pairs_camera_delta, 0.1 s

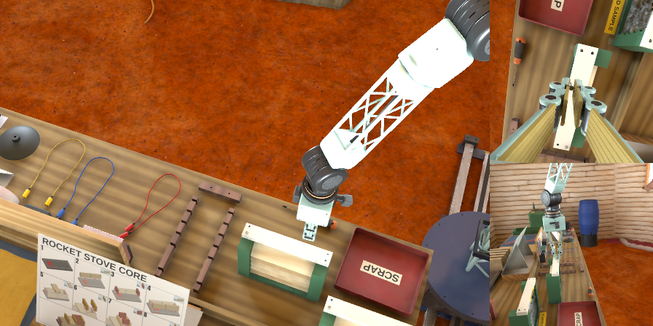R 182 194 1701, -1 54 84, -27 81 -52, 7. Base. Camera 1822, 0 -55 -84

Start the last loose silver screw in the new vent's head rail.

position x=+33 y=+33 z=-14 rotation rx=-0.1 ry=-8.8 rz=-14.2 grip=-7 | base forward=+0 left=+0 turn_left=+0.0
